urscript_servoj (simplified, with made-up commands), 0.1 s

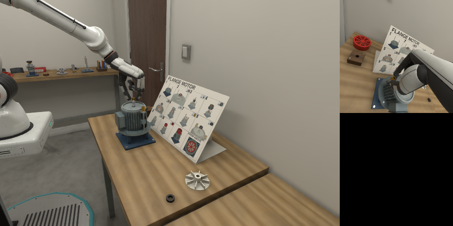R joints 0 -4 125 -20 26 13, 584 5 195, 2 0 -100, 99 -14 2, 7, tips 23 46 176, 22 86 178, 9 63 100, -14 58 89, -30 57 80. Torso joints 504. Base. Camera 459 -889 512, 30 86 -41, 95 -32 3
servoj([-0.0065, -0.0778, 2.1833, -0.3536, 0.4506, 0.2294])
rq_move(242)
set_thumb([0.023, 0.046, 0.176])
set_index([0.022, 0.086, 0.178])
set_middle([0.009, 0.063, 0.100])
set_ring([-0.014, 0.058, 0.089])
set_little([-0.030, 0.057, 0.080])
set_torso([0.504])
set_base([0.000, 0.000, 0.0000])

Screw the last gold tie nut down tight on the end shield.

servoj([-0.0070, -0.0774, 2.1827, -0.3550, 0.4514, 0.2305])
rq_move(248)
set_thumb([0.009, 0.050, 0.176])
set_index([0.036, 0.083, 0.178])
set_middle([0.009, 0.063, 0.099])
set_little([-0.030, 0.058, 0.080])
set_base([0.000, 0.000, 0.0004])
